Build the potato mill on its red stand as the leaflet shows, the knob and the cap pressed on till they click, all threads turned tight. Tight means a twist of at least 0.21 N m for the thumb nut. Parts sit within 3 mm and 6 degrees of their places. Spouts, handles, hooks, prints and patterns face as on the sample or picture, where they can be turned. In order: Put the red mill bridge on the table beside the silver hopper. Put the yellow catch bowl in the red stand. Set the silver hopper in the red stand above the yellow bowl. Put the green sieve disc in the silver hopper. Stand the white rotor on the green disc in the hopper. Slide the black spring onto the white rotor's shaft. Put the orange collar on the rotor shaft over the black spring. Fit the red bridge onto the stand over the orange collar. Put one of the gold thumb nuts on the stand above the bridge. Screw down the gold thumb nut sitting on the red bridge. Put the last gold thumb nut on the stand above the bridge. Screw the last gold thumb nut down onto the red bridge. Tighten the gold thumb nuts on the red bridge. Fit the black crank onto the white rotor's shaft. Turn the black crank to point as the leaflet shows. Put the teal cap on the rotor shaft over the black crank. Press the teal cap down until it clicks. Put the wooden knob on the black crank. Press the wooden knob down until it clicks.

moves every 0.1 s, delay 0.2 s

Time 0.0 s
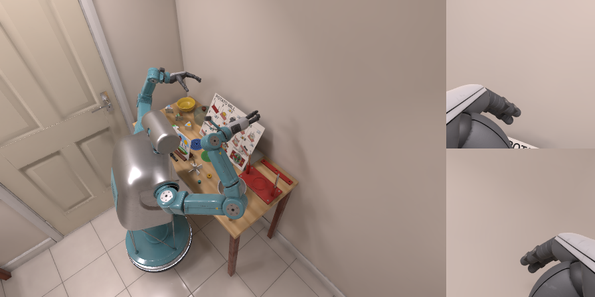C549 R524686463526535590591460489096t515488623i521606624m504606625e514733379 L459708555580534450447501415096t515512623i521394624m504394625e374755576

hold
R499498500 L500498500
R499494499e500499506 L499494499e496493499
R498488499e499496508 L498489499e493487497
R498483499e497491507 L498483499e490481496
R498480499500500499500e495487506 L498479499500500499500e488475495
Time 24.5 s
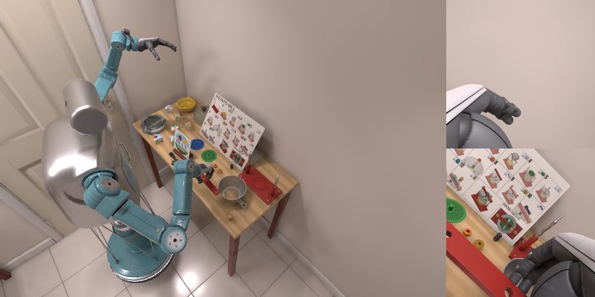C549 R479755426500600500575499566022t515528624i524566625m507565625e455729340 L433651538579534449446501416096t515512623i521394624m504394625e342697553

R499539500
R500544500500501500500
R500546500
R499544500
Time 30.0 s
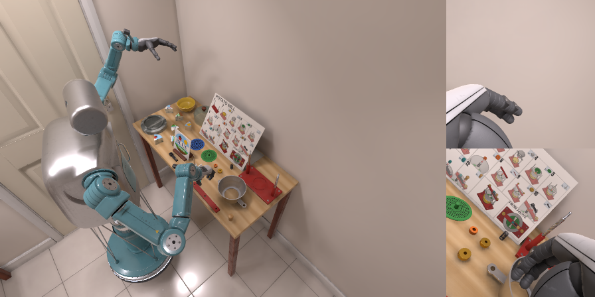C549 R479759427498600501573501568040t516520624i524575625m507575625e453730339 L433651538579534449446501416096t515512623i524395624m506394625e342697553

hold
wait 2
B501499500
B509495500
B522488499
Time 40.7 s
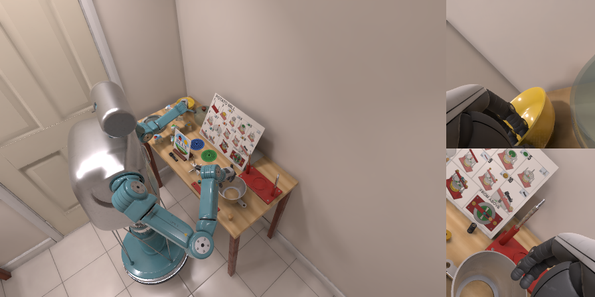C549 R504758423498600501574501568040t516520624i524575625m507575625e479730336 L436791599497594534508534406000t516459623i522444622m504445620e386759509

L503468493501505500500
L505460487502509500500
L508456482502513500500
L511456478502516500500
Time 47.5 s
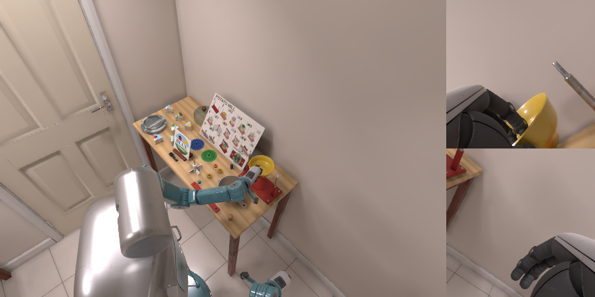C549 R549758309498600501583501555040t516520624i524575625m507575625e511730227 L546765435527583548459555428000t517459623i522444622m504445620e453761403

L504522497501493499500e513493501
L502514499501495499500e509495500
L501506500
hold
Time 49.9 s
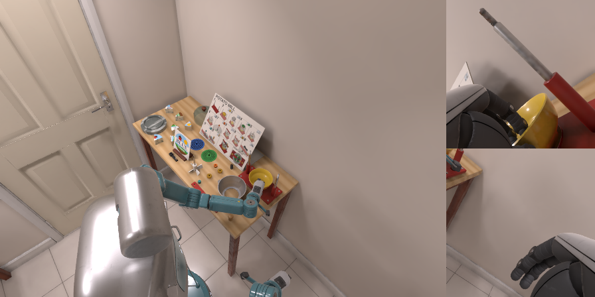C549 R549758309498600501583501555040t516520624i524575625m507575625e511730227 L550788433514586550472551419000t517459623i522444622m504445620e463756399

Lt500501500i500499500m500499500
Lt500502500i500499500m500498500
L500500500i500498499m500498499
Lt500503500i500498500m500497500
Lt499515500i501488501m500489502
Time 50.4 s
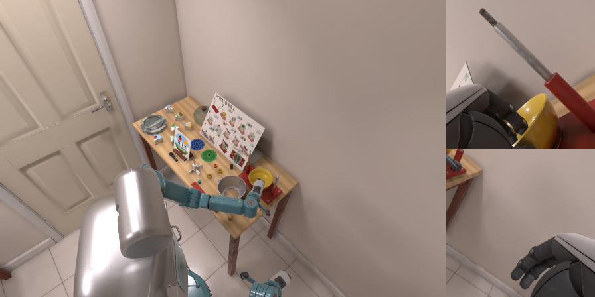C549 R549758309498600501583501555040t516520624i524575625m507575625e511730227 L550788433514586550472551419005t517461623i522441623m503442621e463756400

Lt499515501i501487503m501488504
Lt499512501m502491504
Li501496502
Li500501500m502499501
Li500502500
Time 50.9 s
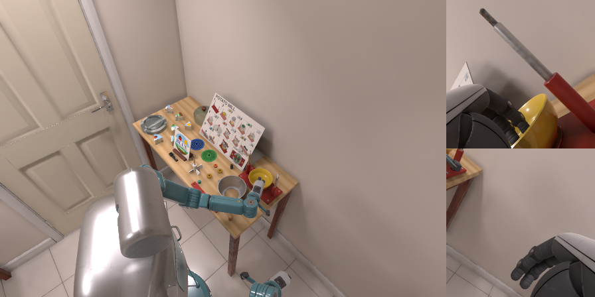C549 R549758309498600501583501555040t516520624i524575625m507575625e511730227 L550788433514586550472551419030t516475624i523429625m504431624e463756400

Lm501499500
Lt500501500
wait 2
L499494498t500502500i500498500m500498500
L499487496
L498479495
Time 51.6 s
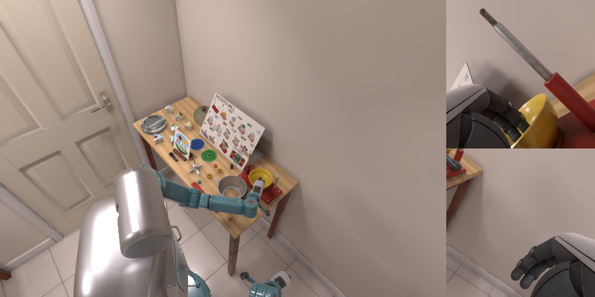C549 R549758309498600501583501555040t516520624i524575625m507575625e511730227 L550788433514586550472551419033t515477624i524430625m506429625e463756400

L498472495
L499471500
L501475505
L502482505
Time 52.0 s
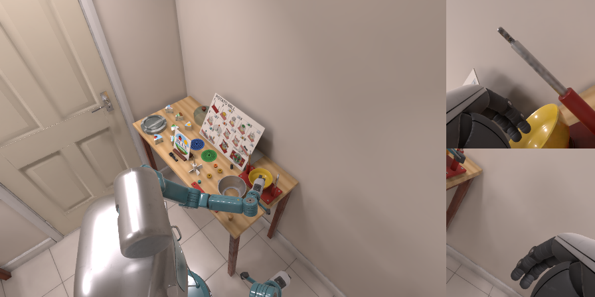C549 R549758309498600501583501555040t516520624i524575625m507575625e511730227 L549779431514586550472551419037t515479624i524428625m506427625e463756400

L502488504
L501494502
L500498501
hold
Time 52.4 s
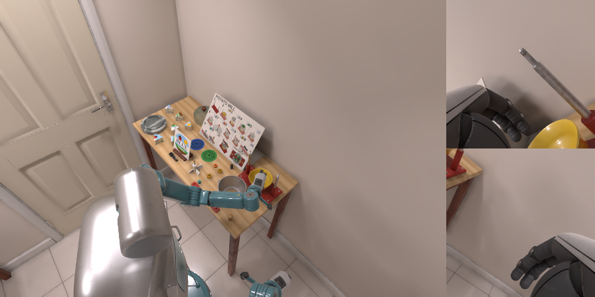C549 R549758309498600501583501555040t516520624i524575625m507575625e511730227 L550771433514586549472551419037t515479624i524428625m506427625e465755401

hold
L500500500
R500495500e498499501 L500496500e500497497
R500488500e496495503 L500488500e499491490
R499481500e495489504 L500480500e498485484
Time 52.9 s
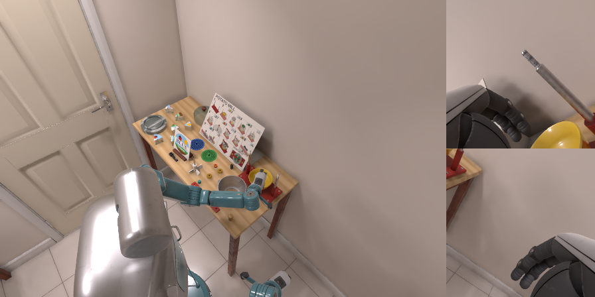C549 R549758309498600501583501555040t516520624i524575625m507575625e511730227 L550770433514586550472551419037t515479624i524428625m506427625e465755402

R499476500e495485504 L499476500e499481483
R500474500e496483504 L499474500e499479485
R500476500e496482504 L500475500e500478488
R500479500e496482503 L500479500e499478491
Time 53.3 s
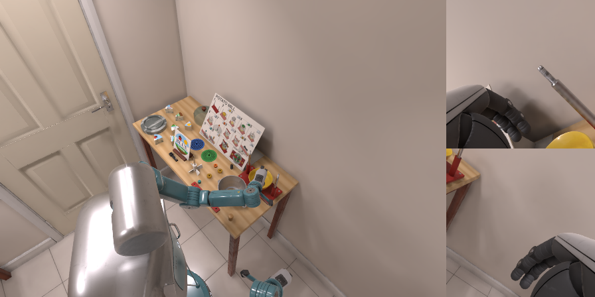C549 R549750309498600501583501555040t516520624i524575625m507575625e509725229 L550762433514586549472551419037t515479624i524428625m506427625e464749396

R500480500e496482502 L500480500e499478491
R500480500e496482502 L500480500e499478491
R500480500e496482503 L500480500e500478491
R500480500e496483503 L500480500e500478491
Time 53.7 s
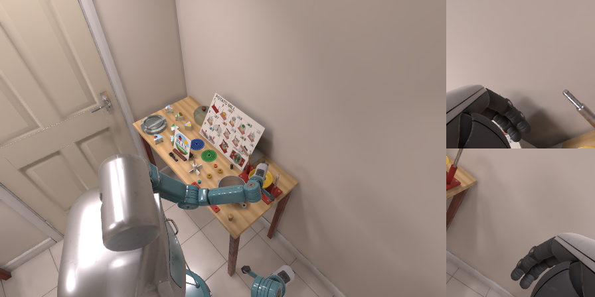C549 R549740309498600501583501555040t516520624i524575625m507575625e508717230 L550752433514586550472551419037t515479624i524428625m506427625e464739391

R500482500e495484503 L500482500e500478490
R501487500e494486502 L500488500e499479490
Re495494502 Le499488492
hold
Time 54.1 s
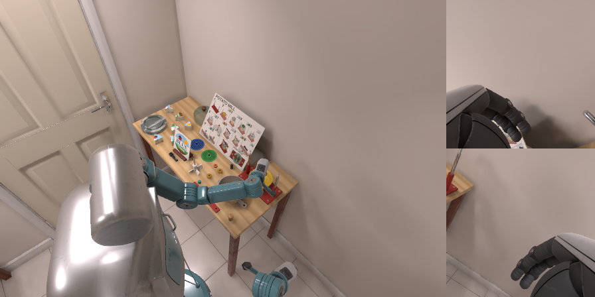C549 R549731309498600501583501555040t516520624i524575625m507575625e506710231 L550744433513586549472551419037t515479624i524428625m506427625e464730387

hold
hold
hold
L494501498501502500500e492506505
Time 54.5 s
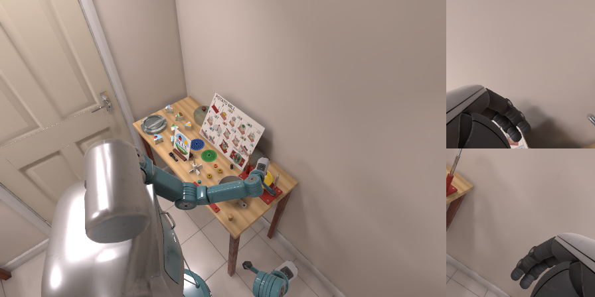C549 R549730309498600501583501555040t516520624i524575625m507575625e504708232 L550743433514586549471551419037t515479624i524428625m506427625e464727385

L487506496502504499500e481511511
L478511494502506498500e468516519
L470515491503508498500e458517523
L463519489504510498500e448518520
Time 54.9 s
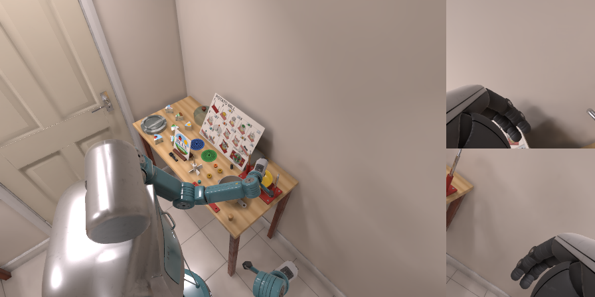C549 R549730309498600501583501555040t516520624i524575625m507575625e504708232 L547744432515585550469553421037t515479624i524428625m506427625e460729388

L460521488504511497500e441515515
L458522487504512496500
L457522488505512496500
L457522488505512497500
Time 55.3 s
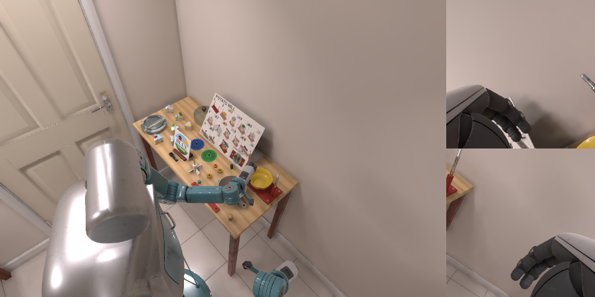C549 R549730309498600501583501555040t516520624i524575625m507575625e505708232 L533751428526581552461558429037t515479624i524428625m506427625e438736396

L458522488504512497500
L459522488504512496500e449488516
L459522489503511496500e455484517
L464519491503510496500
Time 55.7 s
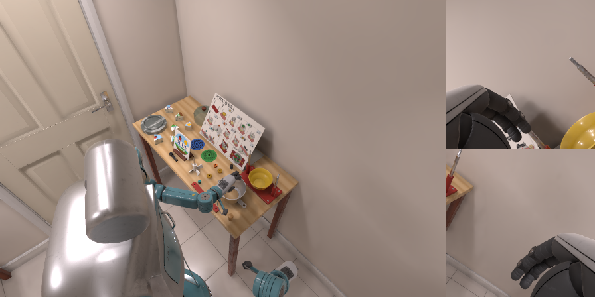C549 R549730309498600501583501555040t516520624i524575625m507575625e504708232 L514761422540576551452565441037t515479624i524428625m506427625e412736401

L471515492503508497500
L480511494502506498500
R500500500 L487507496501504499500
L494504499
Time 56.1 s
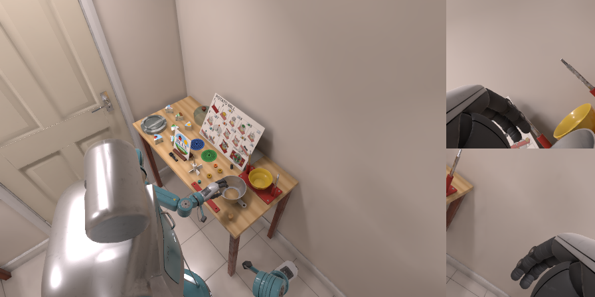C549 R549730309498600501583501555040t516520624i524575625m507575625e504708232 L499768418552571547448570452037t515479624i524428625m506427625e395730407

hold
L500500500
hold
hold
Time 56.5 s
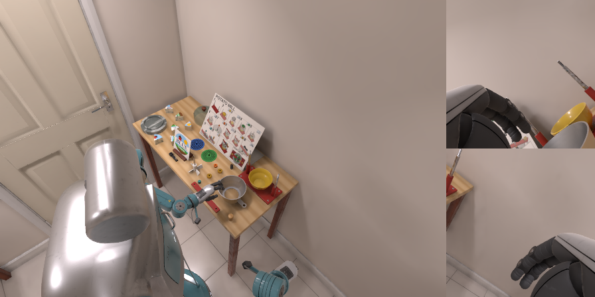C549 R549730309498600501583501555040t516520624i524575625m507575625e504708232 L496770417554570546447571455037t515479624i524428625m506427625e392728408

hold
L502507502
L504516504
L506523505
L508527506
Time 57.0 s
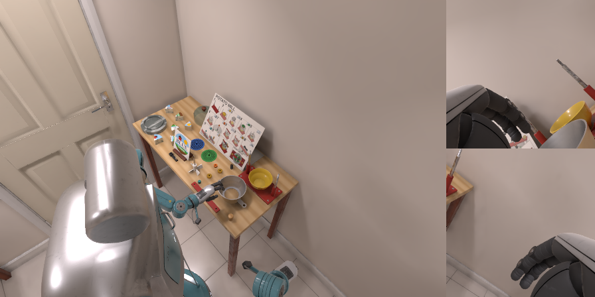C549 R549730309498600501583501555040t516520624i524575625m507575625e504708232 L496772417554570546447571455037t515479624i524428625m506427625e393728408

L508528507
L507527506
L506522505
L504515503
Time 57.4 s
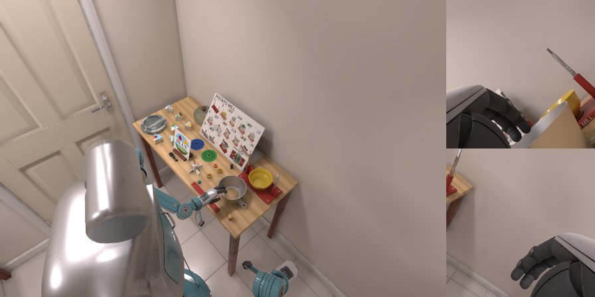C549 R549730309498600501583501555040t516520624i524575625m507575625e504708232 L499784420554570546447571455037t515479624i524428625m506427625e399731406

L502507501
hold
hold
Lt500492500i498504501m498504501
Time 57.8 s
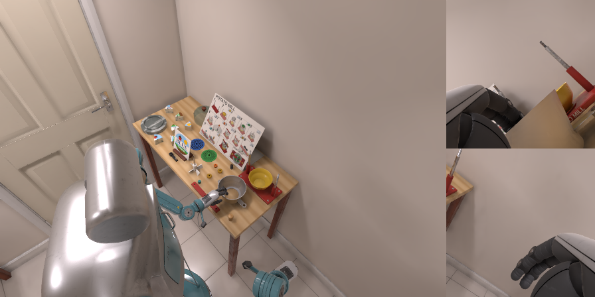C549 R549730309498600501583501555040t516520624i524575625m507575625e504708232 L501789421554570546447571454037t515479624i524428625m506427625e403733405

L500501501t498492500i499505500m498506499
Lt499488498i499508498m498508497
L500500500t500488498i500508498m499508497
Lt501488498i500508498m500508497
Lt502490498i499508497m500508496
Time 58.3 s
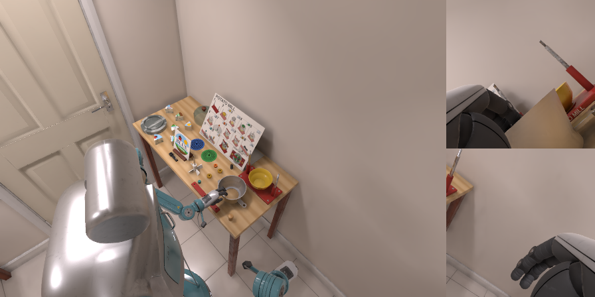C549 R549730309498600501583501555040t516520624i524575625m507575625e504708232 L501790422554570546447571454020t514469624i522434625m504434623e403733405

Lt502490498i499508497m500507496
Lt502489497i499508497m500507496
Lt502489497i499508497m501507496
Lt502487495
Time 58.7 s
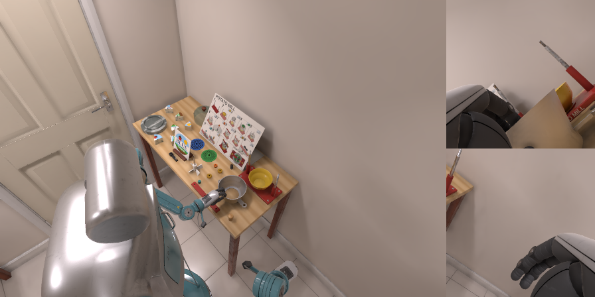C549 R549730309498600501583501555040t516520624i524575625m507575625e504708232 L501790421554570546447571454003t516460622i522443622m504442620e403733405

hold
hold
L500494500t501488495
L500487500
L502478501
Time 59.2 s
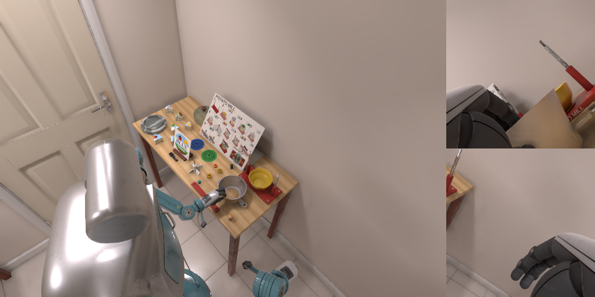C549 R549730309498600501583501555040t516520624i524575625m507575625e504708232 L501790421554570546446571454001t516459622i521443622m505442620e403733405

L505471503
L512464506501500499500
L518460508502500498500e504497511
L524458511e510498513
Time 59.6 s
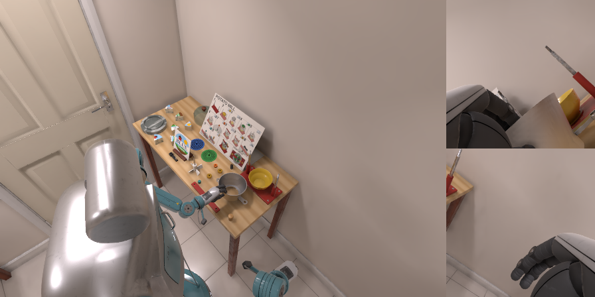C549 R549730309498600501583501555040t516520624i524575625m507575625e504708232 L502781422554571546446571454002t516459622i521443622m505442620e400732407

L526460512502500498500e514499511
L527460513502500497500e516499509
L527461513502500497500e519500509
L528462513502500498500e522500510
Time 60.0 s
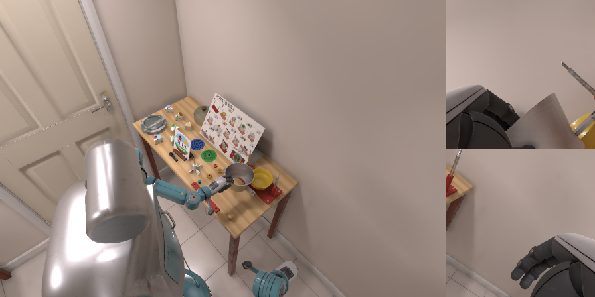C549 R549730309498600501583501555040t516520624i524575625m507575625e505708232 L512764426555569547447572455002t516459622i521443622m505442620e404731412

L529463512502500498500e525499509
L531465512502500497500e528499508
L532469512502500497500e530498506
L531477510502500498500e530498504
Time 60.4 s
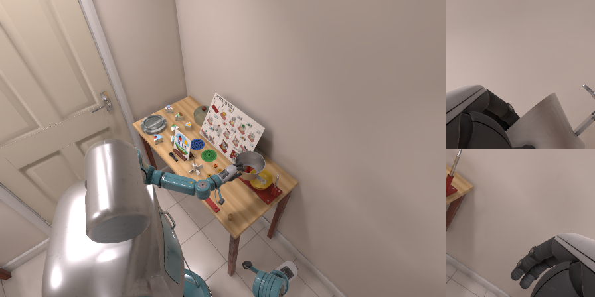C549 R549730309498600501583501555040t516520624i524575625m507575625e505708232 L524748432557566549450575457002t516459622i521443622m505442620e413730416

L527483508502500498500
L519490505
L512493503
L505496502
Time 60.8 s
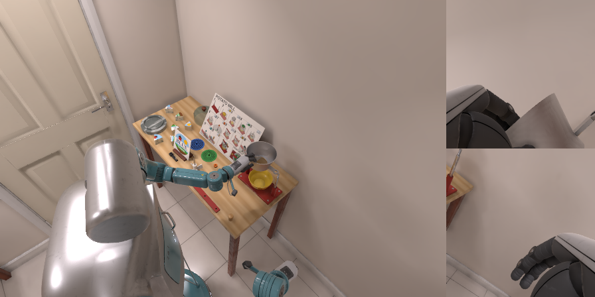C549 R549730309498600501583501555040t516520624i524575625m507575625e504708232 L538738437558564550452577458002t516459622i521443622m505442620e425730418

L502498501501500499500
L500500500
hold
hold
